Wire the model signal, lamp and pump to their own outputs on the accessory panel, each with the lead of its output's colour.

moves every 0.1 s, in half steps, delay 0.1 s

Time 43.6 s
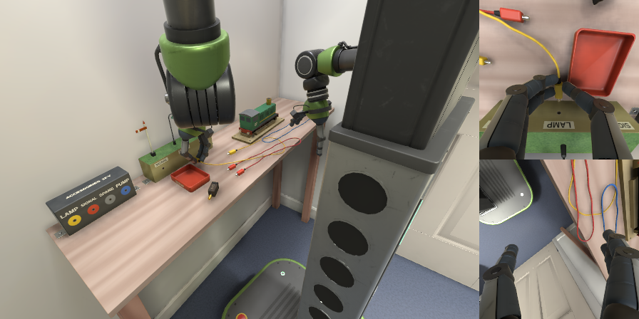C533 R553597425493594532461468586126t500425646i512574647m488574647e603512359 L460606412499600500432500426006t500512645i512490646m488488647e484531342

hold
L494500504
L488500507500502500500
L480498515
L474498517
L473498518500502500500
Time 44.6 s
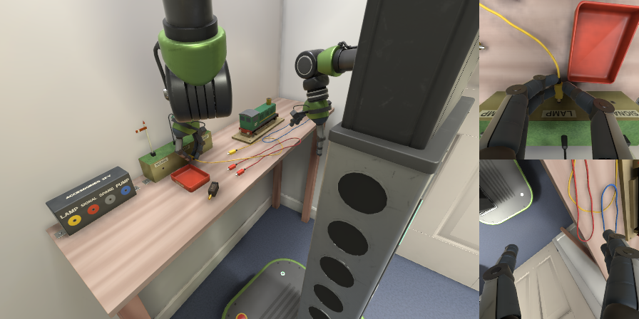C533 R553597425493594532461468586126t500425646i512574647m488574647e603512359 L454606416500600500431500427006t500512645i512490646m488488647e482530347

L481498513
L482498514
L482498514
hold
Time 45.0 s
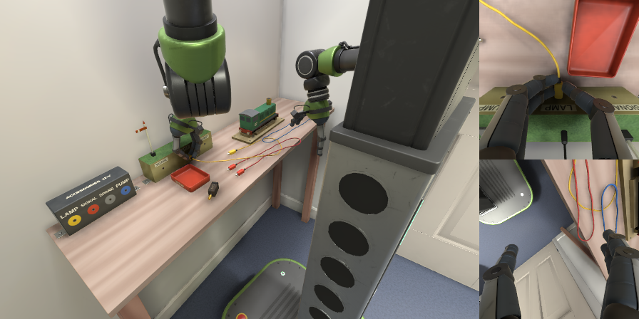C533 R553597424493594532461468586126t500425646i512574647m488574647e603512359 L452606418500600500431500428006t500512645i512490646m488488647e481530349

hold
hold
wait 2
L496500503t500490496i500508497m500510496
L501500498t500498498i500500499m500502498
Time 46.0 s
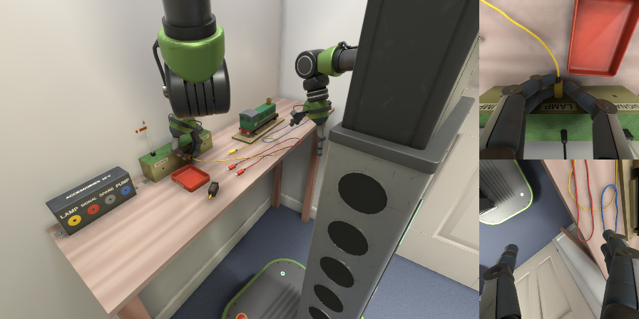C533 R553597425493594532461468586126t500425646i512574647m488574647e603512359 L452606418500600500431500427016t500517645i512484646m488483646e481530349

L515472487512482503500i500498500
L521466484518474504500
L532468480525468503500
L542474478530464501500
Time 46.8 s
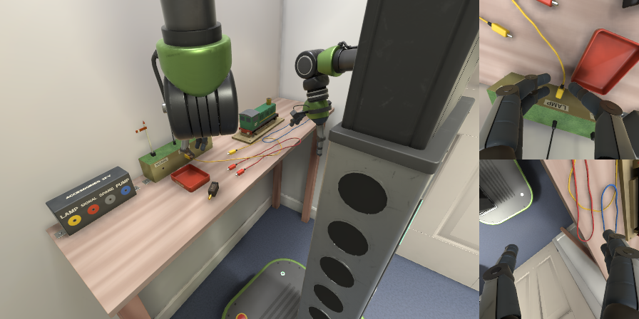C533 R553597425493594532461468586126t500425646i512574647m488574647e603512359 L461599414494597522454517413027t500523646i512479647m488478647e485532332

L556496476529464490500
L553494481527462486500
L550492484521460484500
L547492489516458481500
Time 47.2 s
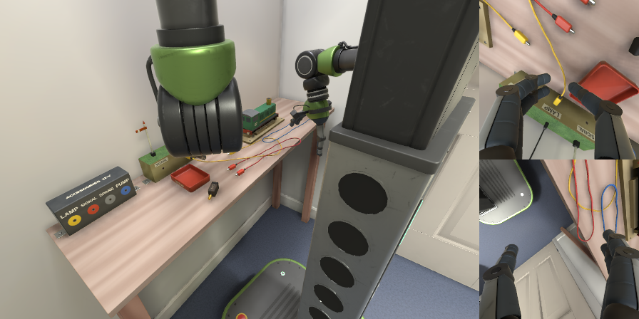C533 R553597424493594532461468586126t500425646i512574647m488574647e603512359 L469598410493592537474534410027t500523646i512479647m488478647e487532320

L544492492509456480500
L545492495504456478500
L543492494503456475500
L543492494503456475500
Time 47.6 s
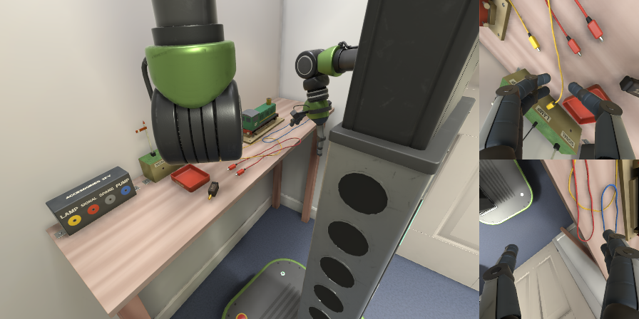C533 R553597424493594532461468586126t500425646i512574647m488574647e603512359 L477597409493590542500542409027t500523646i512479647m488478647e487532316

L543492494503456475500
L542492496500456476500
L540498495496456476500
L537504496491458478500
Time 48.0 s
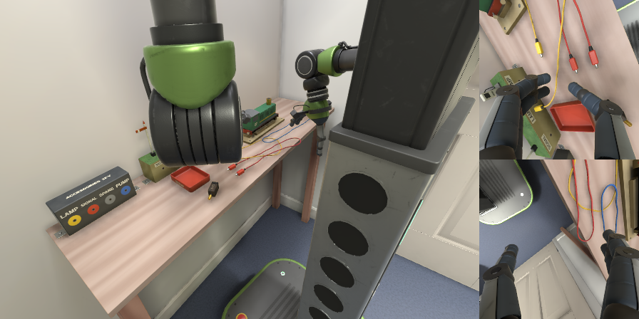C533 R553597425493594532461468586126t500425646i512574647m488574647e603512359 L483596408494591542524542413027t500523646i512479647m488478647e487532315

L536514495485460480500
L532518493480460482500
L533524491477460483500
L531524490475460483500
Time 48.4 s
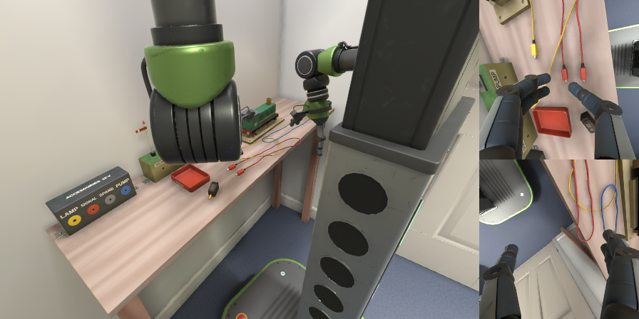C533 R553597424493594532461468586126t500425646i512574647m488574647e603512359 L490597407496594534551532420027t500523646i512479647m488478647e487532317

L530524492475460483500
L526522492476464486500
L520518494481470489500
L516514494486478493500
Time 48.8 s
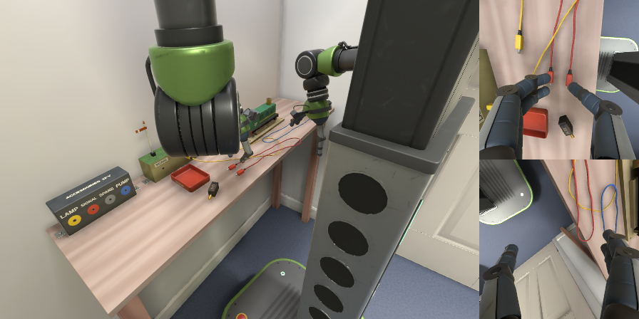C533 R553597425493594532461468586126t500425646i512574647m488574647e603512359 L495601406498598520570516430027t500523646i512479647m488478647e486532322

hold
hold
hold
hold
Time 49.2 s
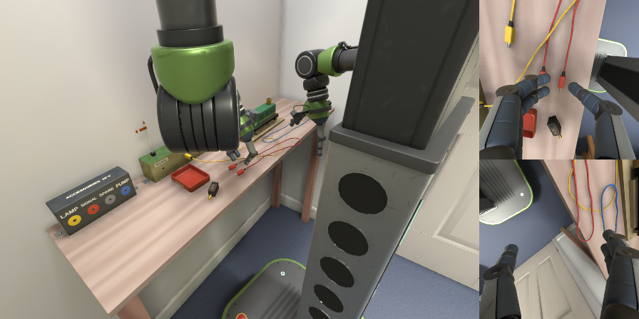C533 R553597425493594532461468586126t500425646i512574647m488574647e603512359 L497603405499599514577510437027t500523646i512479647m488478647e486532323

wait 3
L503510499495500502500t500503500i500496500m500497500
L506520496488502501500
L509534495481504502500
L510542494477506502500
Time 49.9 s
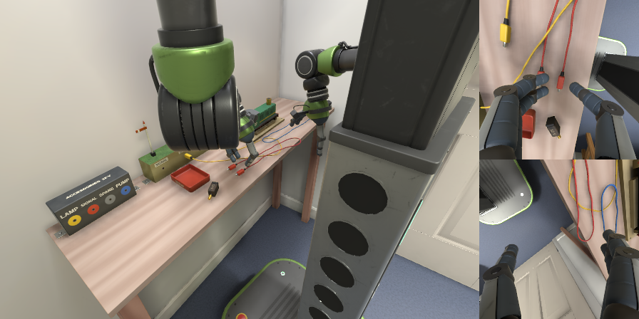C533 R553597424493594532461468586126t500425646i512574647m488574647e603512359 L497605405499599510577508436032t500525646i512476647m488476647e486532325

L509542495479504501500
L506538496484504501500
L504530497
L501520498493502501500
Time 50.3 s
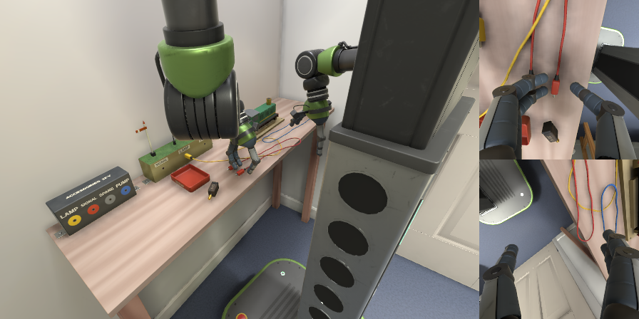C533 R553597425493594532461468586126t500425646i512574647m488574647e603512359 L498612404498600500575501434034t500526646i512475647m488475647e486532332

L501512498
hold
L500504500500500500500
hold
Lt500501500
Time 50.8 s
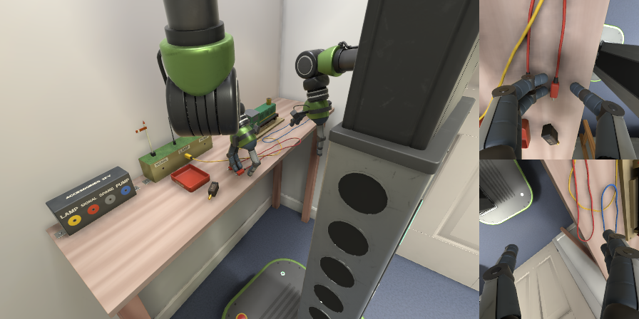C533 R553597424493594532461468586126t500425646i512574647m488574647e603512359 L498613404498600497575500433033t500526646i512475646m488476647e486532335

hold
Lt500495500i500504501m500506500
hold
Li500504500m500506500
Lt500495500i500505500m500506500
Lt500495500i500505500m500506500
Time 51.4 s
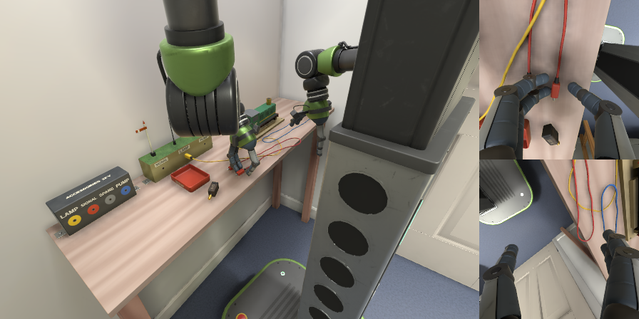C533 R553597425493594532461468586126t500425646i512574647m488574647e603512359 L498613404498600498575500433026t500522645i512477647m488481647e486532335

Lt500495500i500505500m500506500
Lt500495500i500505500m500506500
Lt500495500i500505500m500506500
L499504497t500495500i500505500m500506500
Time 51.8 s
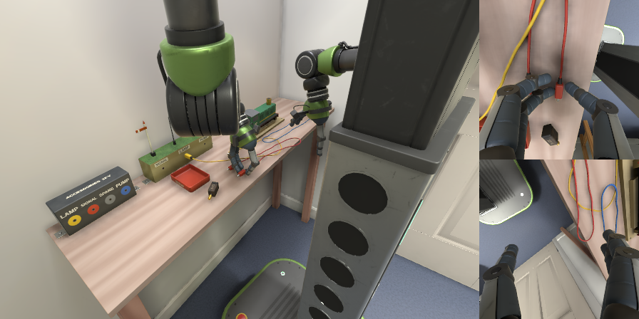C533 R553597425493594532461468586126t500425646i512574647m488574647e603512359 L499613404498600498575500433016t500517646i512480647m488487647e486532335

Lt500499500i500505500m500502499
Li500505500
Li500505500
Li500505500
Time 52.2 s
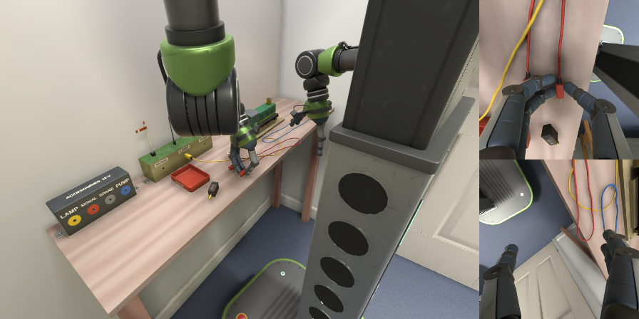C533 R553597425493594532461468586126t500425646i512574647m488574647e603512359 L499613404498600498574500433011t500516646i512486647m488489647e486532335

Li500505500
Li500505500
Li500505500
Li500501500
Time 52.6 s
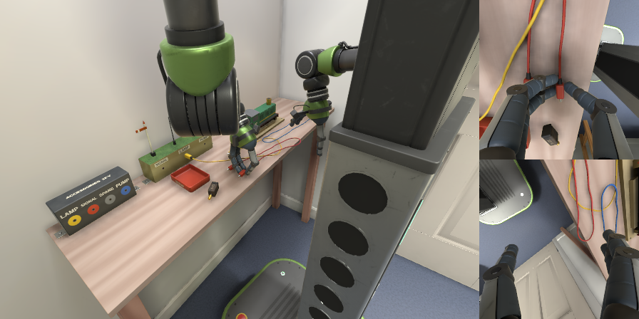C533 R553597425493594532461468586126t500425646i512574647m488574647e603512359 L499613404498600498575500433009t500516646i512490647m488489647e486532335

Lt500494497i500503498m500505498
Lt500489496i500506497m500508497
Lt500486494i500509496m500510496
Lm500510496
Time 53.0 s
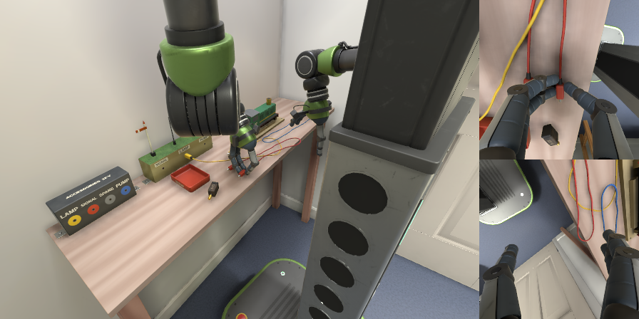C533 R553597425493594532461468586126t500425646i512574647m488574647e603512359 L498614404498600498575500433007t500515645i512491646m488490647e486532335

hold
hold
L499494497503500499500
L499484497507500499500
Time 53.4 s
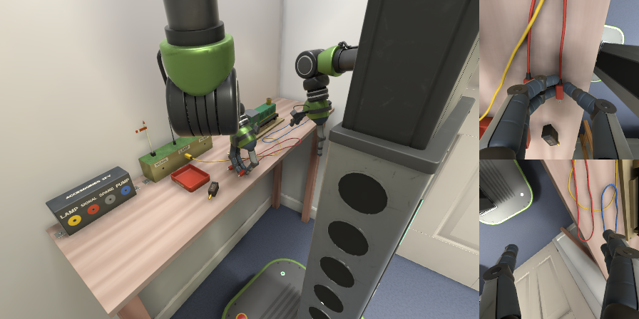C533 R553597425493594532461468586126t500425646i512574647m488574647e603512359 L498614404498600498575500433006t500514644i512491646m488490647e486532335

L498466495514502498500
L494454488519504498500
L483446474524510500500
L471448459527516504500
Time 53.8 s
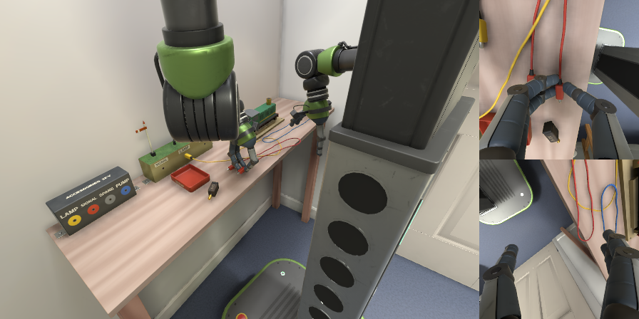C533 R553597425493594532461468586126t500425646i512574647m488574647e603512359 L498610404499600504574504433006t500513644i512491646m488490647e486532330

L458452444529526509500
L448458433528532516500
L441462425526536519500
L438464421525536521500
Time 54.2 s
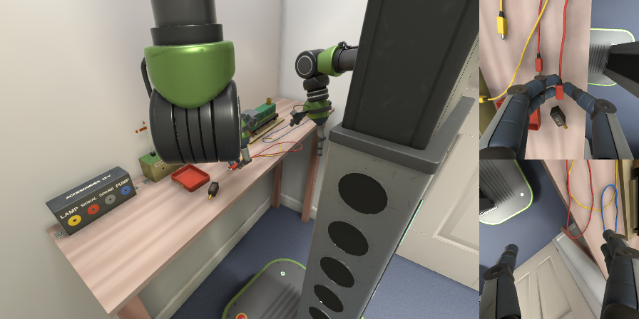C533 R553597425493594532461468586126t500425646i512574647m488574647e603512359 L492602396497598519565517426006t500513644i512491646m488490647e487531314

L437468423523536522500
L436472430518538522500
L434482439508538524500
L431490449500540524500
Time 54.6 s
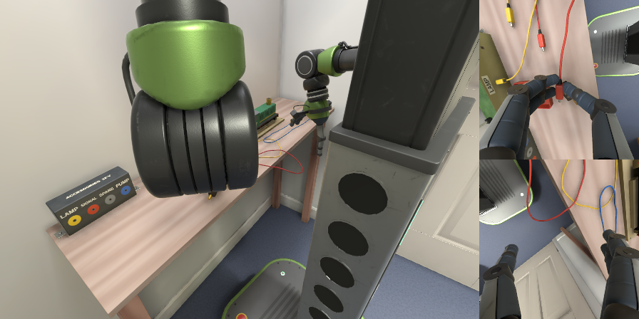C533 R553597424493594532461468586126t500425646i512574647m488574647e603512359 L483597386492594532549532419006t500513644i512491646m488490647e490527296

L430496460493540523500
L428502466487540523500
L426504469484540524500
L426506469483542523500
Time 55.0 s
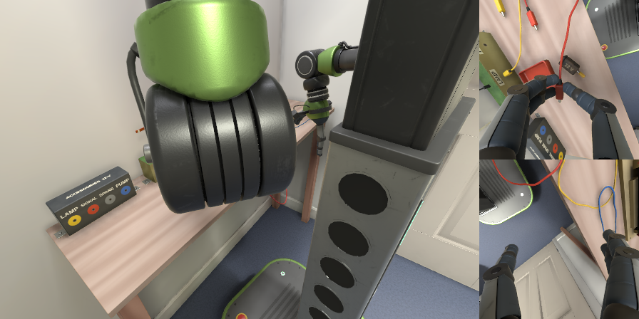C533 R553597424493594532461468586126t500425646i512574647m488574647e603512359 L472595378488593536525538411006t500513644i512491646m488490647e495525291

L426506469481542522500
L426506469481542522500
L428506470479542521500
L427506472479542521500
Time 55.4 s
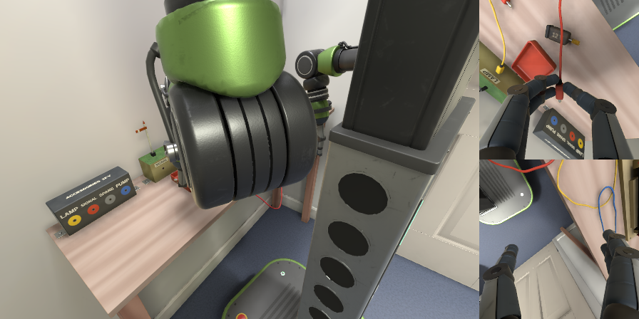C533 R553597424493594532461468586126t500425646i512574647m488574647e603512359 L460596373484594530500531405006t500513644i512491646m488490647e499525293

L425506471480542519500
L422506467479540516500
L415508459479538512500
L409510450476538504500
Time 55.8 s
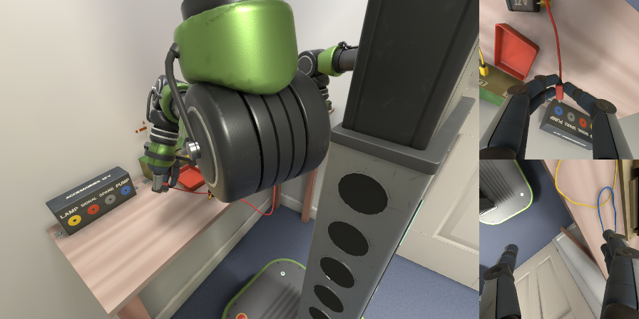C533 R553597424493594532461468586126t500425646i512574647m488574647e603512359 L447597367481595523472517406006t500513644i512491646m488490647e502526296

L399512438475534497500
L390514428473532492500
L389518427473532487500
L394522429474532485500
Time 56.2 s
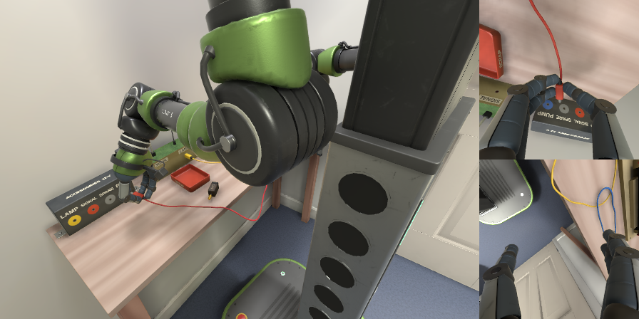C533 R553597424493594532461468586126t500425646i512574647m488574647e603512359 L431599358485598514453506412006t500513644i512491646m488490647e507527305

L410528448476532484500
L430532466483530485500
L451530486488526488500
L472526498494520490500
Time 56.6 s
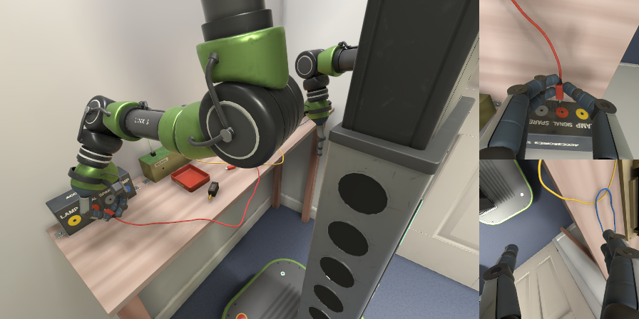C533 R553597424493594532461468586126t500425646i512574647m488574647e603512359 L416603349495600503438500421006t500513644i512491646m488490647e502530317

hold
L495508502
hold
hold
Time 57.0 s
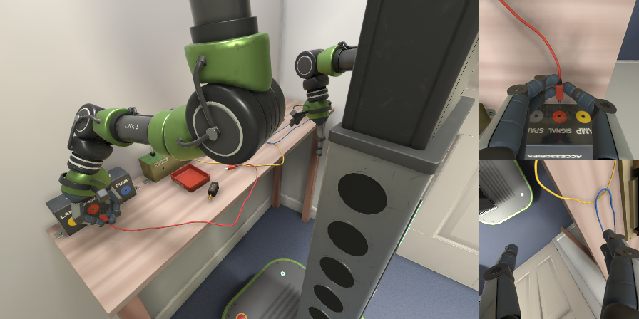C533 R553597424493594532461468586126t500425646i512574647m488574647e603512359 L413606348500600501432500427006t500513644i512491646m488490647e498531320

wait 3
L496498505500502500500
L489498508
L481498517
L472498522498502499500
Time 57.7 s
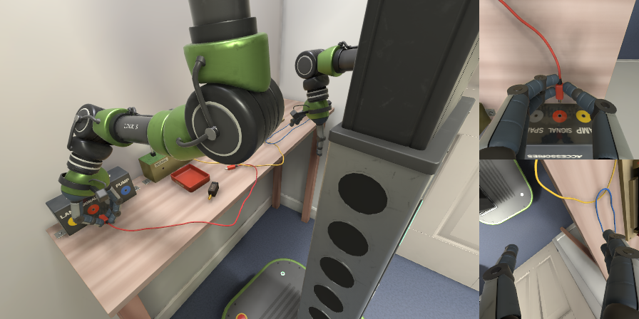C533 R553597424493594532461468586126t500425646i512574647m488574647e603512359 L413607349500600501431500427006t500513644i512491646m488490647e498531320

L471498524
L473498520500502500500
L478498518500502500500
L482498514
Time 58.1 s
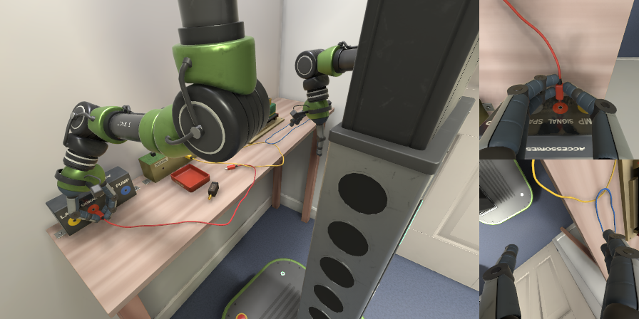C533 R553597424493594532461468586126t500425646i512574647m488574647e603512359 L408606352500600500431500428006t500513644i512491646m488490647e493532323

L483498512
L483500512
L482500514
L481498517
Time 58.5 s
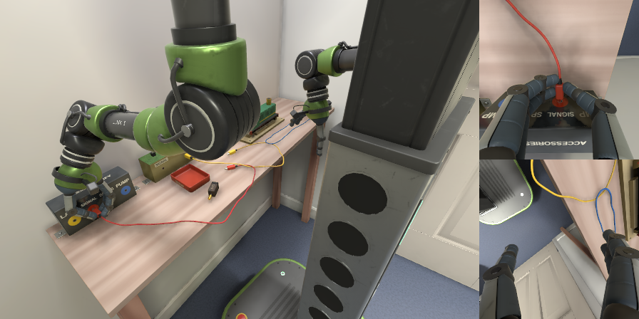C533 R553597424493594532461468586126t500425646i512574647m488574647e603512359 L405606354500600500430500428006t500513644i512491646m488490647e490532325

L481498517
L482498514
L486498511
hold
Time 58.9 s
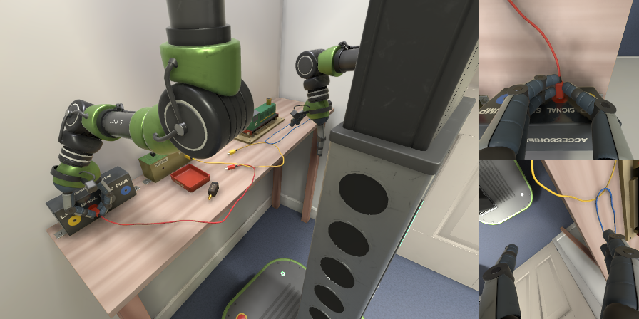C533 R553597424493594532461468586126t500425646i512574647m488574647e603512359 L404606356501600499430500428005t500513644i512491646m488489647e488532326

hold
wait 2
L486500511t500487494i500512495m500513494
L484500515t500486494m500514494
hold
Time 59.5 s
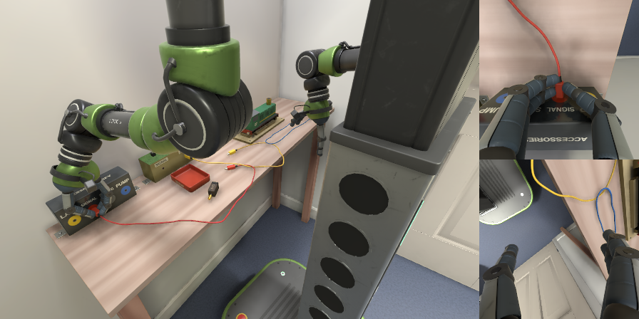C533 R553597424493594532461468586126t500425646i512574647m488574647e603512359 L404606356501600499430500428005t500513644i512491646m488489647e487532326

hold
hold
L482496514t500483493i500514494m500516493
L481494516t500482491i500516493m500517492
